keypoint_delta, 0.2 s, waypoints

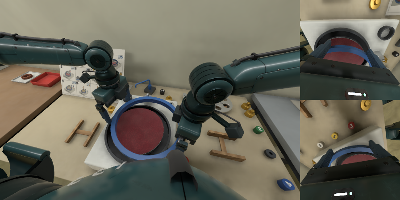R 104 331 168, -2 100 1, -44 0 -90, 110. L -120 326 277, 4 100 -1, 44 -1 90, 110. Base. Head 12 45. Camera 1266, 0 71 71, 100 0 0

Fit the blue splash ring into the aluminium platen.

R470507502495499505491501506 L480509501506501496504500497 B500500500
